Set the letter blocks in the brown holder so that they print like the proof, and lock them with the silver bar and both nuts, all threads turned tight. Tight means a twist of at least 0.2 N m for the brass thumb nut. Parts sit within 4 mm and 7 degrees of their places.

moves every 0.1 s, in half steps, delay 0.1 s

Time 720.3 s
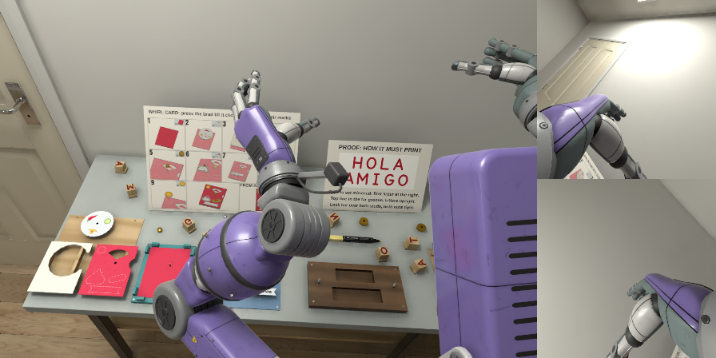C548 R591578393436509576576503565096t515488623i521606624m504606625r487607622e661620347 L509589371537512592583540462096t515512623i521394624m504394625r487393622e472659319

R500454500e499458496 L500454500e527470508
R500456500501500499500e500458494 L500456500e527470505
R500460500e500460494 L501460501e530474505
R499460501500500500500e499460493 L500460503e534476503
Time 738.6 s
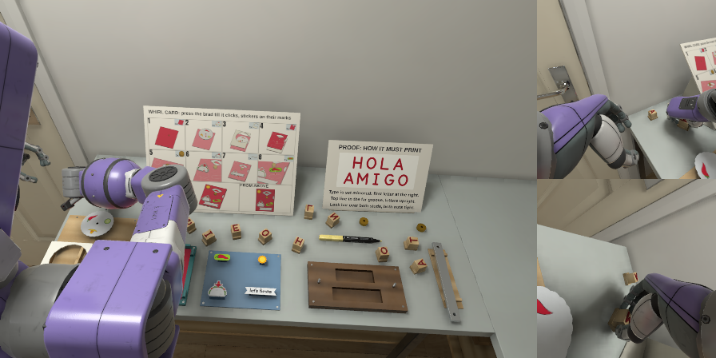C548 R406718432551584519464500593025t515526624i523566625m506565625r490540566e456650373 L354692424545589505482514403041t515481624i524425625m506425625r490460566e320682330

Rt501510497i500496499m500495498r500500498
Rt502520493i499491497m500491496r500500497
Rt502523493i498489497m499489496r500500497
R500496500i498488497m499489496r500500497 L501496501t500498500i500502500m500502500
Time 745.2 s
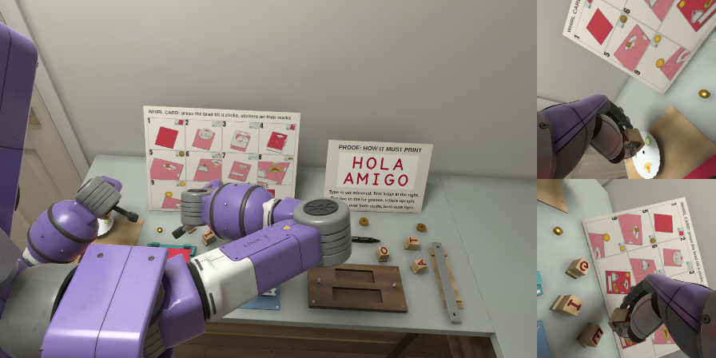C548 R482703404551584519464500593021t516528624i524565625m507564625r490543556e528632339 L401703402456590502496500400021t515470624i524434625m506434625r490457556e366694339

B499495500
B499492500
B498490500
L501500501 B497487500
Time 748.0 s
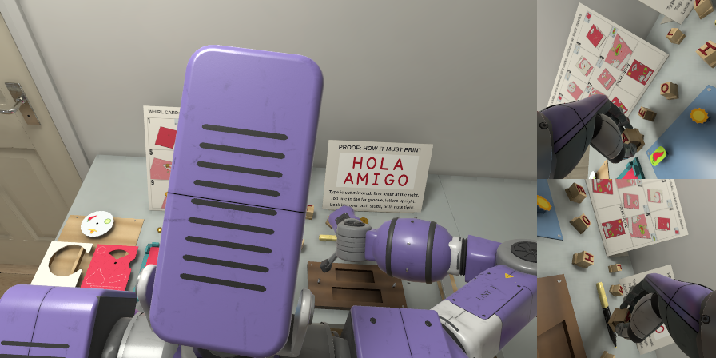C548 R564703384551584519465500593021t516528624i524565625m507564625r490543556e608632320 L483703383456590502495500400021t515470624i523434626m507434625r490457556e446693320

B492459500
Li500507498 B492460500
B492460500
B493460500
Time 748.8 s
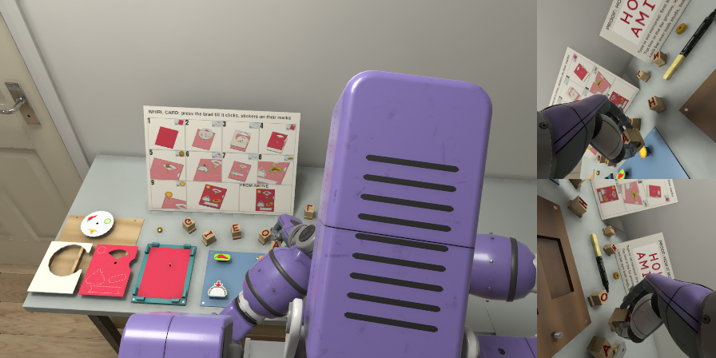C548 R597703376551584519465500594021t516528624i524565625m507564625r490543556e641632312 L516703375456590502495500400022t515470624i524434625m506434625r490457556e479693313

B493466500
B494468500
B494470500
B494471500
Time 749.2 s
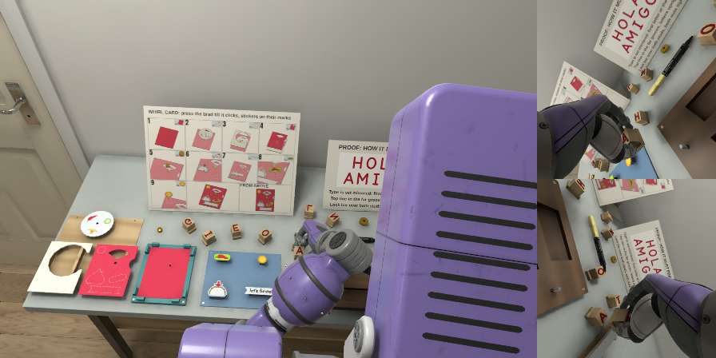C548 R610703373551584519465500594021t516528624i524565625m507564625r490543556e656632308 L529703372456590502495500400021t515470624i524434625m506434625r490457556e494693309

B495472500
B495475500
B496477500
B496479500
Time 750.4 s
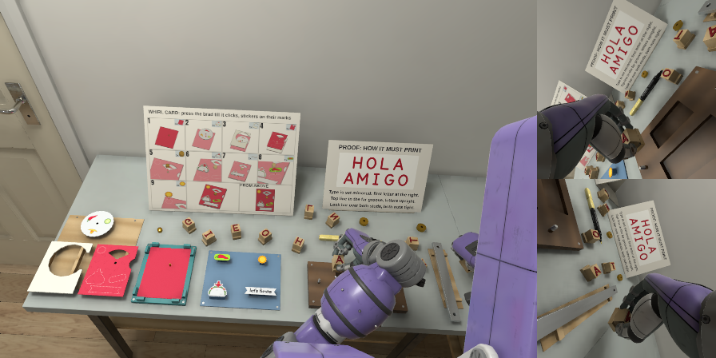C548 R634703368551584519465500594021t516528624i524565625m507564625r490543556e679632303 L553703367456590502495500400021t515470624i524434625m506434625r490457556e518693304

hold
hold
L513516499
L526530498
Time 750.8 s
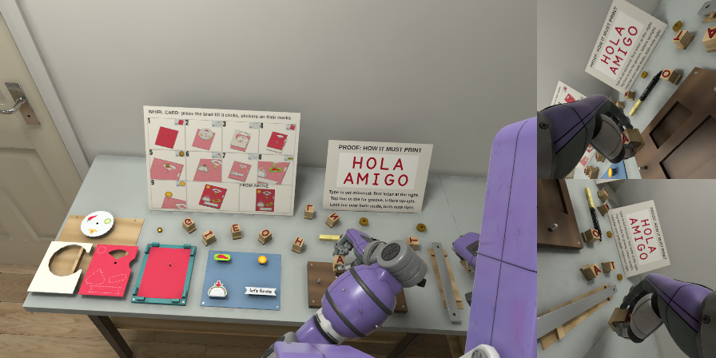C548 R634703367551584519465500594021t516528624i524565625m507564625r490543556e680632303 L553703366456590502495500400021t515470624i524434625m506434625r490457556e518693304

L523540498500498500500
L510538499501498499500
L501524499
L499510499
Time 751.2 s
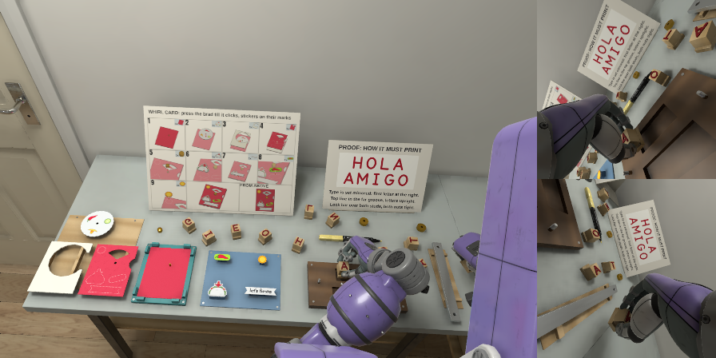C548 R634703367551584519465500594021t516528624i524565625m507564625r490543556e680632303 L557711366456590502496500400021t515470624i524434625m506434625r490457556e520695301

hold
Rt501514496m499493498
hold
hold
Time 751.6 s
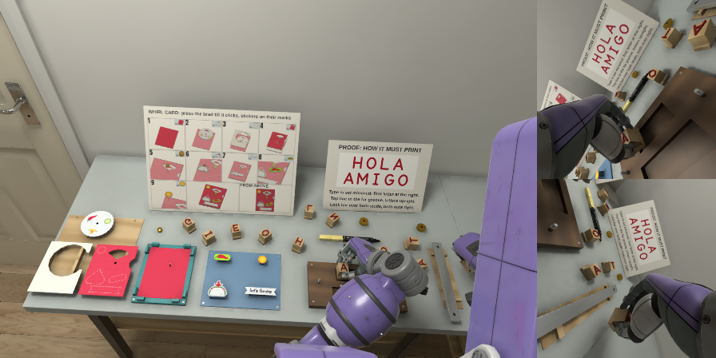C548 R634703367551584519465500594021t516528624i524565625m507564625r490543556e680632303 L557712366456590502496500400021t515470624i524434625m506434625r490457556e520695300

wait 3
L500502500
L500506500499500499500
L499510499
Rt500513496 L497512500
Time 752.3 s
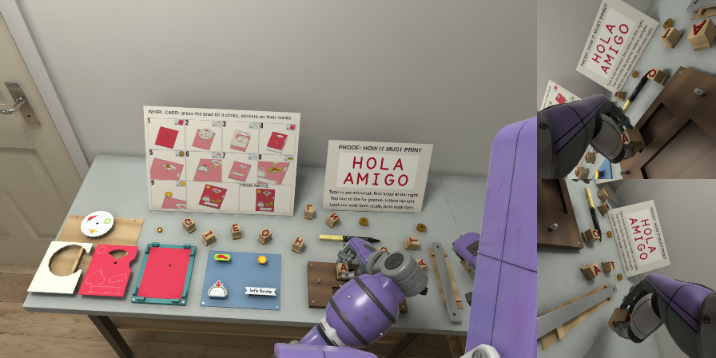C548 R634703367551584519465500594021t516528624i524565625m506564625r490543556e680632303 L557712366457590502496500400021t515470624i524434625m506434625r490457556e520695300

L499512501
L500510500
L500510500
Rt501515496i499492498m500492497 L500512500
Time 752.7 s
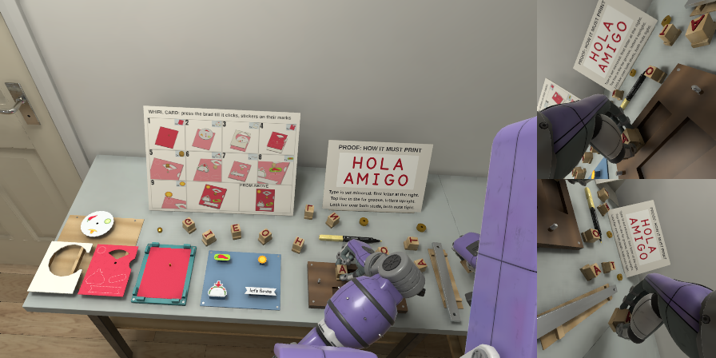C548 R634703367551584519465500594021t515528624i524565625m506564625r490543556e680632303 L557715366457590502496500400021t515470624i524434625m506434625r490457556e519696299

L500510500
L500500500
hold
hold
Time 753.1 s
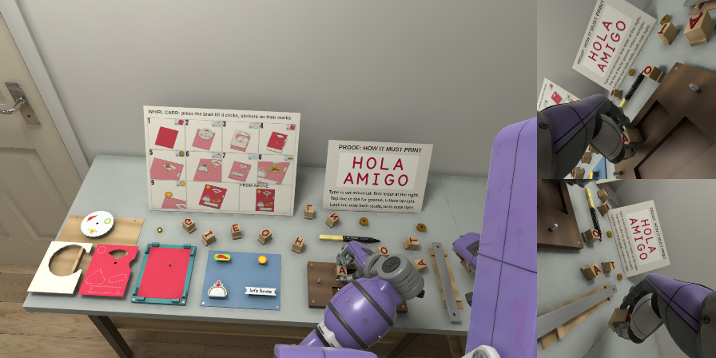C548 R634702367551584519465500594021t515528624i524564625m506564625r490543556e680632303 L557716366457590502496500400021t515471624i524434625m506434625r490457556e519696299

hold
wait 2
R500496500 Lm500506498
R500474500500498500500 Lt501493498i499504499m500503499
R497450497500492500500 Lt500501500i500499500m499500500
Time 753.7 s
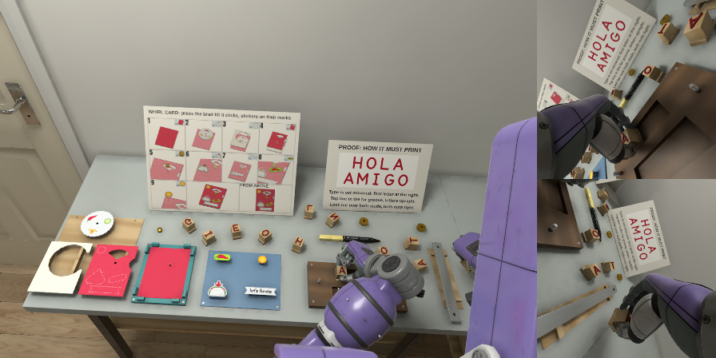C548 R634702367551584519465500594021t515528624i524564625m506564625r490543556e680632302 L557716366457590502496500400022t515471624i524434625m506434625r490457556e519696299

R493452493500476500500 Lm500499500
R486466488500456500500t502514496i499493498m499493497 Lt500501500i500498500m500498500
R482488481500438500500 L501498499t500501500i500498500m500497500
R478500477500424500500 L501494499t500503500i500496500m500496500
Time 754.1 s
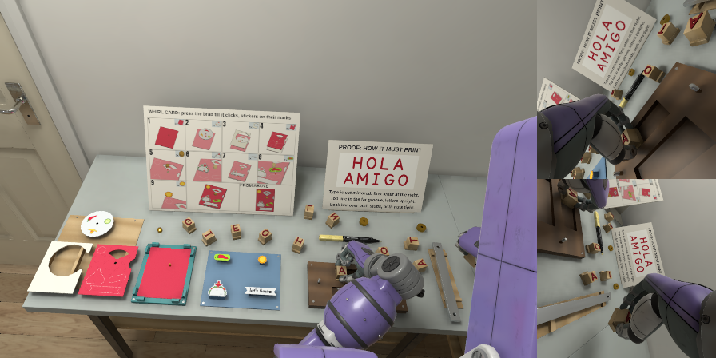C548 R632693366545584530445500583021t516528624i524564625m506564625r490543556e684628296 L557716366457590502496500400026t515473624i524433625m506432625r490457556e519696299

R476508476500416500500e521486438 L500474500t500505500i500495500m500496500r500502504
R476508478499416501500e514476459 L499454501t500505500r500503506
R480504485499432501500e507476479 L493452504501500496500i500498500r500503507
R485504490501448501500e501478496 L486464508500502492500r500501506
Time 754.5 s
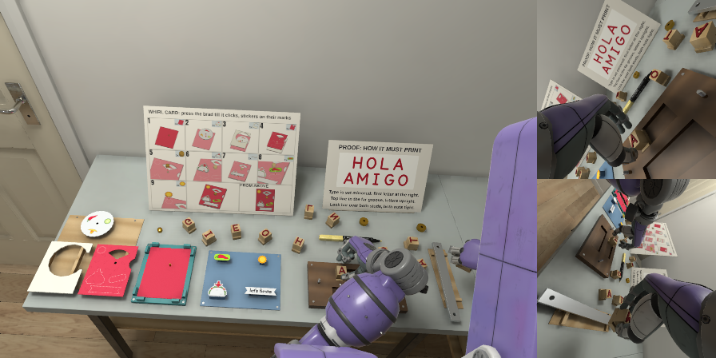C548 R626695362522584549408501540021t516528624i524564625m506564625r490543556e688625284 L557709366457590502495500400035t515478624i524428626m506428625r490460560e520695300

R487504493501458501500e498476507 L481470510502502487500m501500500
R489506491500460500500e497482511 L481476510502502487500r500499502
R486502491500458500500e497496508 L473476515500502483500
R478502491500454500500e497512511 L456478526502504473500r500500501
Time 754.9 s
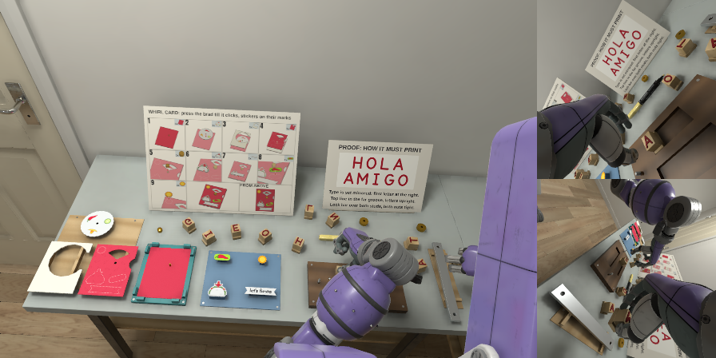C548 R623695360506584554401500510021t516528624i524564625m506564625r490543556e688621284 L553703368465594503494501400036t515478624i524427626m507428625r490460565e517695302

R469504491500450500500t501515496i499492498e495522521 L439480531504506463500e429498493
R461506491500446500500e491526531 L430484534502508459500e417498491
R441504490500434500500e481522555 L411476546502512445500e414494483
R420506489499420501500e464520584 L391474560501516429500e417490474
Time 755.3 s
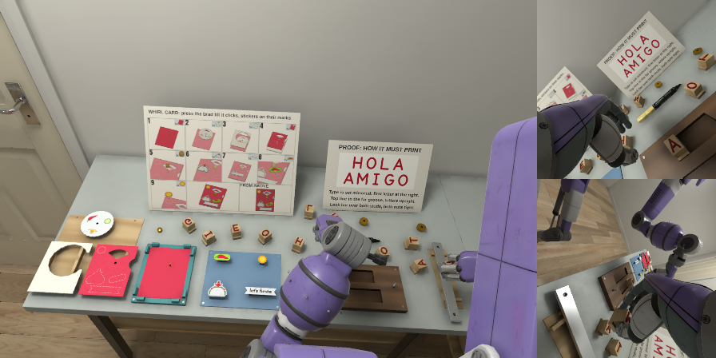C548 R615696358486584553404500474021t516528624i524564625m506564625r490543556e687624288 L542699375491599506490505401036t515478624i524427626m507428625r490460566e505694301

R401506490499412501500e446518608 L386472563501516426500
R395506492500412500500e428516616 L401476553501514438500
R393508489500410500500e411518619 L426482538501510452500
R394506491501412501500e395518613 L451484527501508466500
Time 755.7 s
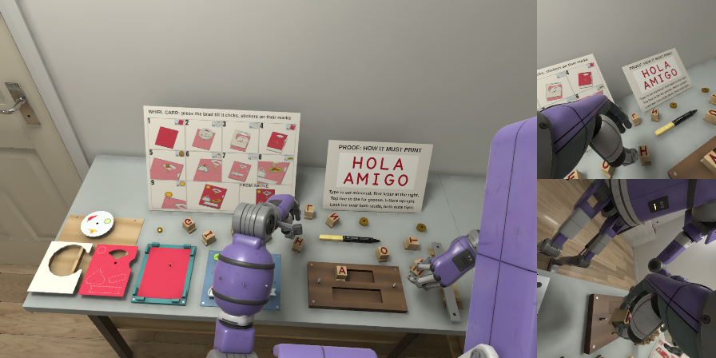C548 R597697356461584537431500427021t516528624i524564625m506564625r490543556e677628308 L524695385534594505483511402036t515478624i524427626m507428625r490460566e491692298

R404506493500420500500t500514497e389518598 L476492515500504483500
R418512496500434500500e394516577
R442536495500452500500
R463556496501472499500t501514496i499494498m500494498 L501500499500500500500
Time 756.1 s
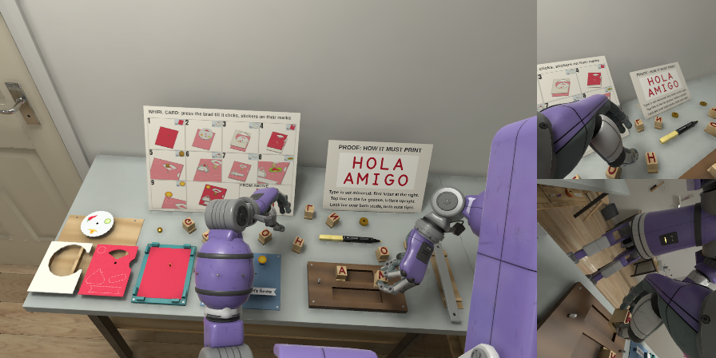C548 R574699353446584507486499401021t515527624i523564625m506563625r490543556e655632329 L517692389549587504482514403036t515478624i524427626m507428625r490460566e488690299

R486564497501488499500t501512497m500495498
R497552500i500495498
R501530501t501511497
R500512500
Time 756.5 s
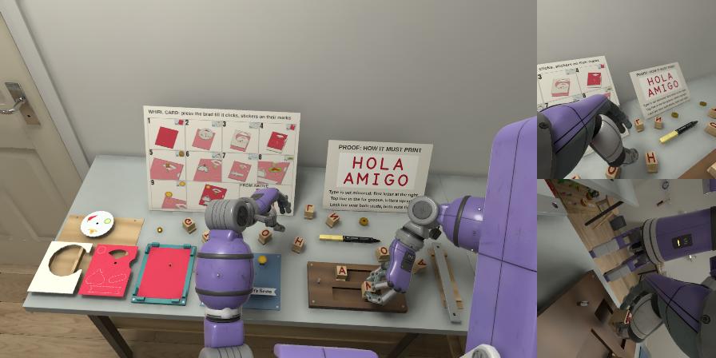C548 R571711352446584503495500400022t515528624i524564625m506564625r490543556e646640332 L517692389549587504482514403036t515478624i524427626m507428625r490460566e488690299

Rt501512497
Rt501514497i499494499m500494498
Rt502514496i499493498
hold
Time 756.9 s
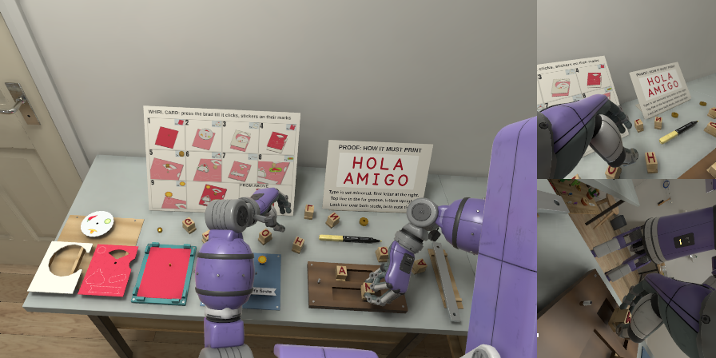C548 R571712352446584503495500400021t515528624i524564625m506564625r490543556e645641332 L517692389549587504482514403036t515478624i524427626m507428625r490460566e488690299

hold
Rt501513497
hold
hold
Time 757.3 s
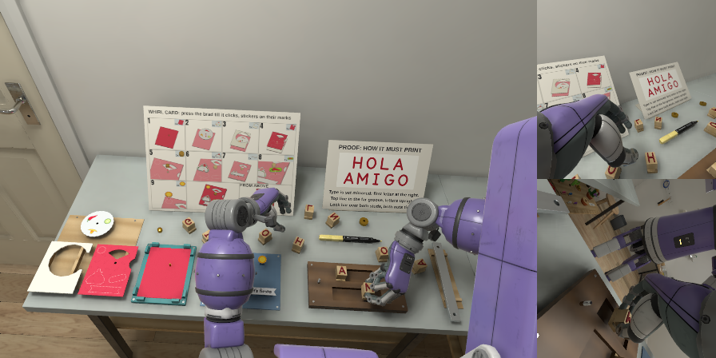C548 R571712352446584503495500400021t515528624i524564625m506564625r490543556e645640332 L517692389549587504482514403036t515478624i524427626m507428625r490460566e488690299

R503500500500498500500
R504502499501494501500
R504506499501492501500
R503508500500494500500i499494499
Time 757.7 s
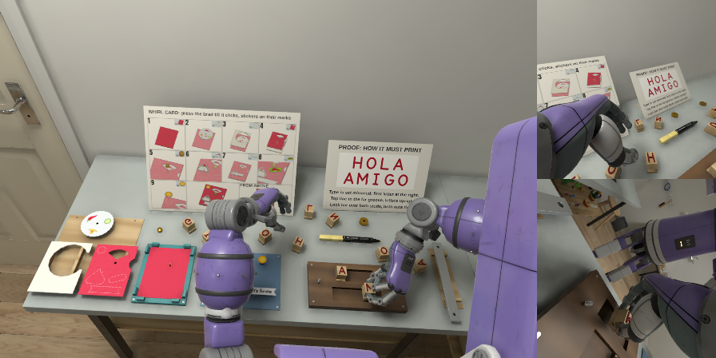C548 R572712352445584502497501400021t515527624i524564625m506564625r490543556e645641332 L517692389549587504482514403036t515478624i524427626m507428625r490460566e488690299

R501510501e497516497
R500510500
R501510499t502511497i499494498
R500508500i499495498m500495498 L500498500
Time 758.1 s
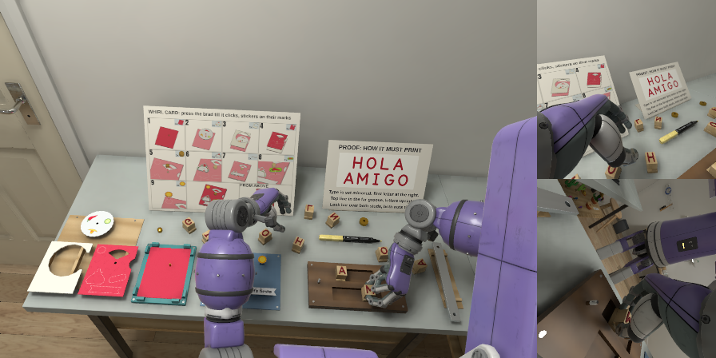C548 R572714352445584501499500400022t515528624i524564625m506564625r490543556e645643332 L517692389549587503482514403036t515478624i524427626m507428625r490460566e488690299

R500510500t501510497
R499510501t501511497
R501508501t501513497i499493498m499494498
R500500500t501516496i499492498m499493498
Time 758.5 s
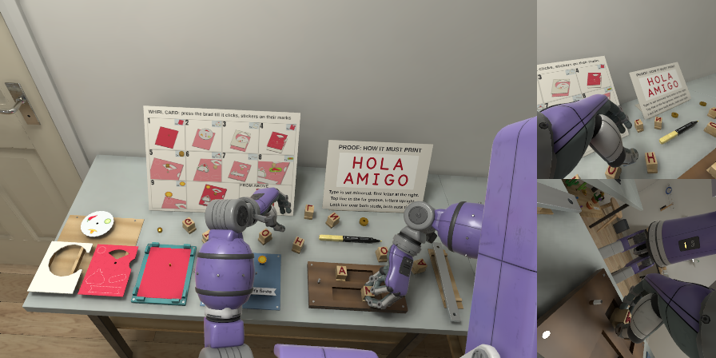C548 R572716352445584501499500400022t516527624i524564625m506564625r490543556e644644332 L517692389549587504482514403036t515478624i524427626m507428625r490460566e488690299

hold
Rt501517495i499491498m500492497
hold
hold
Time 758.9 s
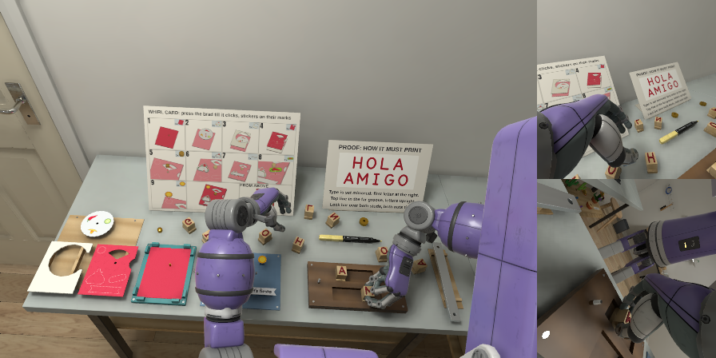C548 R572716352445584501499500400021t516528624i524564625m506563625r490543556e644644332 L517692389549587503482514403036t515478624i524427626m507428625r490460566e488690299

hold
Rt501515496i499492498m500493497 L508482506500498506500t500501500m500499500
R501500501t500507499i500497499m500497499 L521468516501496516500
Rt500499500i500501500m500501500 L542488535499494534500
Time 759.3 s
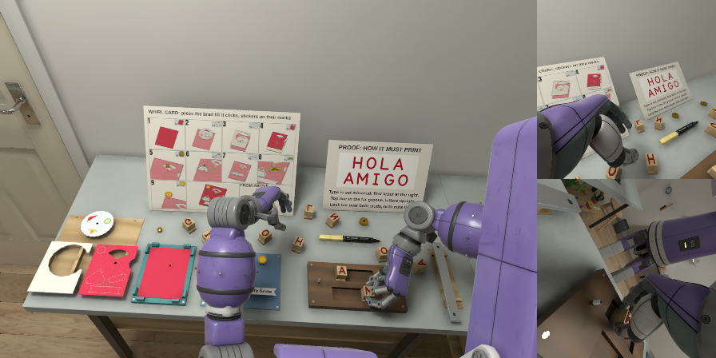C548 R572716352445584501499500400021t516527624i524564625m506563625r490543556e644644332 L518690390546589504482514402037t515479624i524427626m507428625r490460566e488689300

L563524551498492549500
R500500500t500499500i500502500m500502500 L581548567499492562500
R500494500t500498500i500502500m500502500 L589556572500492569500
R500474500t500496500i500504500m500504500 L582550565500494564500
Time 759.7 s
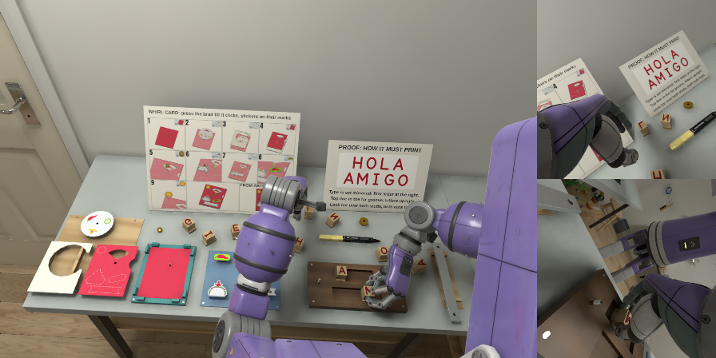C548 R572715352445584501499500400025t515525625i524566625m506566625r490543556e644644332 L530696401511599504484506401037t515479624i524427626m507427625r490460566e495685312

R500452500500502500500t500495500i500506500m500506500r500498504 L571544554500494555500e567456564
R506442497500510497500t500497500r500499505 L546540536501496538500e542466540
R511446495499522493500m500503500r500499505 L522536520501498521500
R521462493495542486500r500499505 L510526507
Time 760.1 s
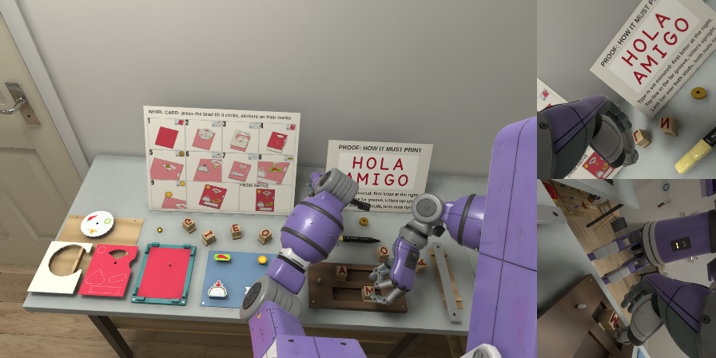C548 R573706352447585504494501400036t515521625i524572625m506571625r490542560e647640331 L541705411476597503486500401037t515479624i524427626m507427625r490460566e508677325

R528480492490558481500r500499505e556468471
R536488491488570479500e560464464
R538488491483578477500e559464460 L500500500
R541488491479582478500e555466459
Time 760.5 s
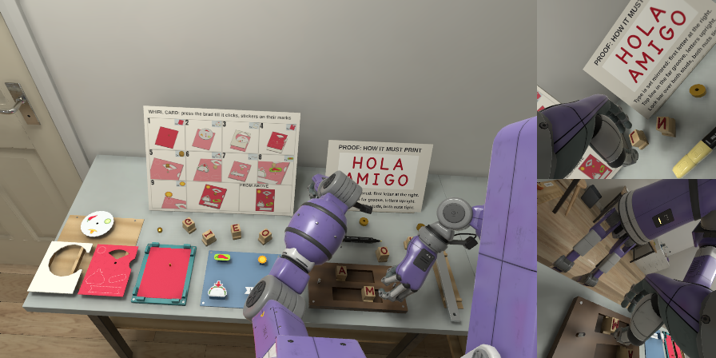C548 R580702351464592518453498412036t515521625i524572625m506572625r490541565e659633326 L542707412475597503487500401037t515479624i524427626m507427625r490460566e510676325

R543488492476582481500e553464457
R543488492473582487500e546464458
R543488495472582491500
R544486505469584494500
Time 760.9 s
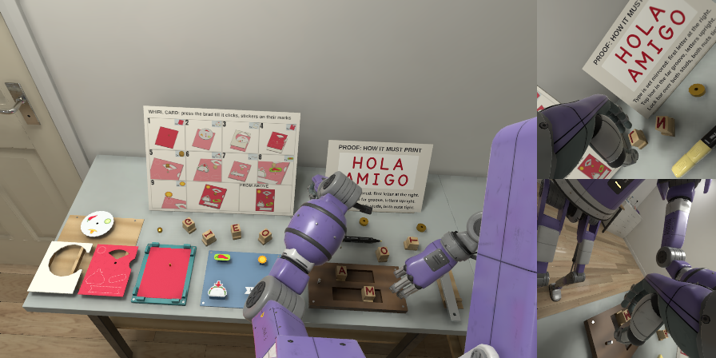C548 R590700349486598516411495454036t515521625i524572625m506572625r490541566e669626317 L542707411475597503486500401037t515479624i524427626m507427625r490460566e510677325

R546490516468584498500
R549490533469580502500e525482465
R551490550470580507500e519482471
R551490562473580512500e515488478
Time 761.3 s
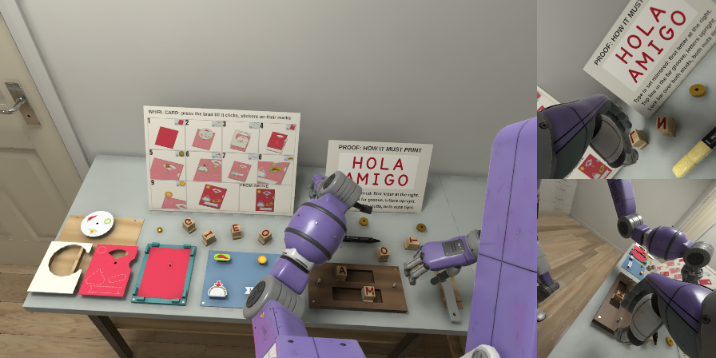C548 R599698352492600501401492507036t515521625i524572625m506572625r490541566e677621309 L542707411475597503486500401037t515479624i524427626m507427625r490460566e510677325

R554492568473582515500e516504476
R555490569476582518500
R557486570481582521500 L500494503501500501500
R557492568484580524500 L500502500
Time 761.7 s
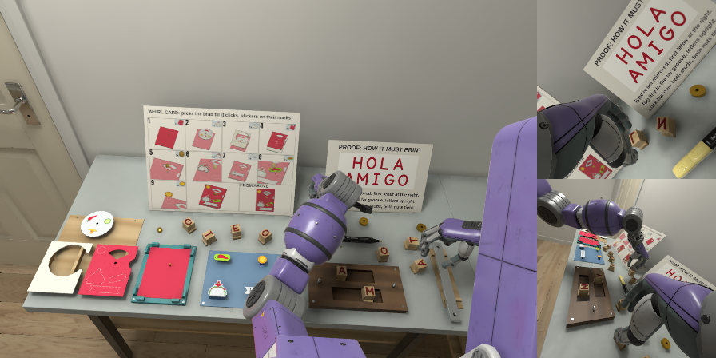C548 R609695366479597490422489562036t515521625i524572625m506572625r490541566e680620304 L542707412475597503486500401037t515479624i524427626m507427625r490460566e510677325

R553492563488576525500e510506482
R544492555494566523500e507506487
R537494545497556520500e503492494
R526496533498540516500e499484501
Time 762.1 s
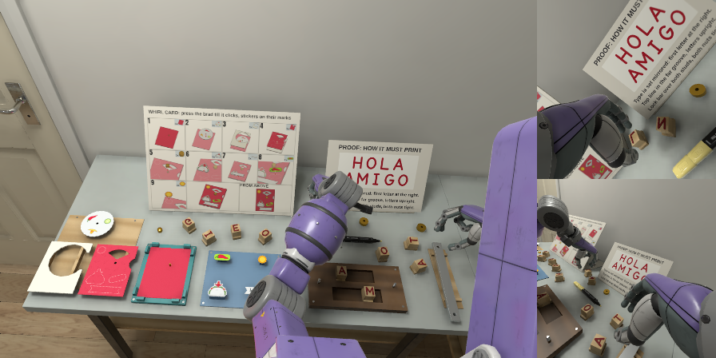C548 R620693380457590500473487595036t515521625i524572625m506572625r490541566e682621300 L542707412474597504486500401037t515479624i524427626m507427625r490460566e510676325

R517496523500528511500e496480507
R508500511500516506500e498484507
Re499490504
hold
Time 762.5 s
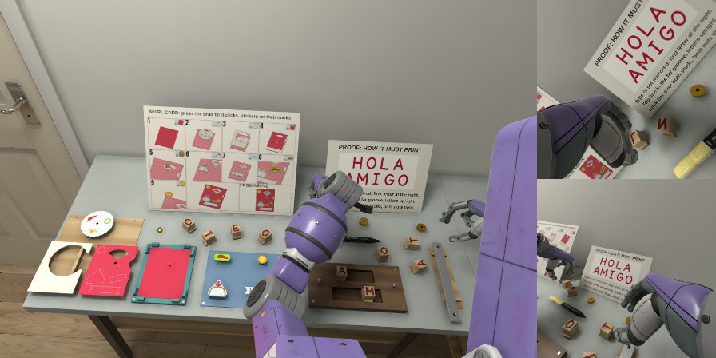C548 R623692385452587508491486599036t515521625i524572625m506572625r490541566e681618301 L542707412474597504486500401037t515479624i524427626m507427625r490460566e510676325

hold
hold
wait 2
L497514514500502500500
L495530527500504500500
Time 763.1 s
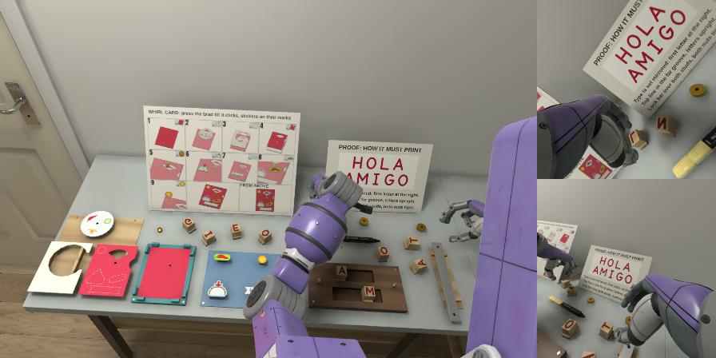C548 R623692385452587508491486599036t515521625i524572625m506572625r490541566e681617301 L542707412474597504486500401037t515479624i524427626m507427625r490460566e510676325

L495536527
L495534518t500498500i500503500m500503500
L494532508501502499500t500495500i500506500m500505500
L491528503m500505500
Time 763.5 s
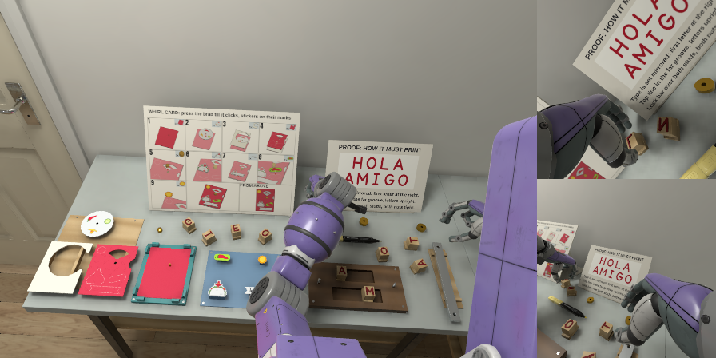C548 R623692385452587508491486599036t515521625i524572625m506572625r490541566e681617301 L541713416474597504485500401036t515479624i524428626m507428625r490460566e512675326

L494518500t500496500i500506500m500505500
L497506500500500500500t500497500m500505500
Lt500497500i500503500
Li500503499m500502499
